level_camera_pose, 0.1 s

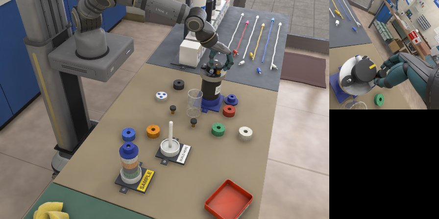R 210 631 963, -2 100 0, 100 2 -2, 32, tips 13 17 105, 18 61 105, 3 61 105. Base. Camera 830, 1 66 75, 100 -1 0
R553658491498600500600502498032t500500500i500500500m500500500 B500500500

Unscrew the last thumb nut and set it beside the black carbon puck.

R553658491499600500581501441033t499500500
